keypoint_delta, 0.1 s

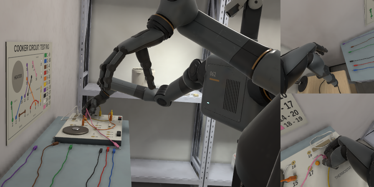R -268 415 1560, -22 72 -66, -70 35 62, 7, tips 17 30 123, 25 62 125, 6 44 77, -13 40 67. L -20 95 665, 0 100 0, 93 0 36, 96, tips 17 13 122, 29 -106 123, 6 -107 125, -18 -107 121. Base. Camera 468, 1 17 99, 100 -8 0

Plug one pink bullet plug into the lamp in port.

R500492500t500500500i500501500m500500499r500500499 L500500500 B500500500
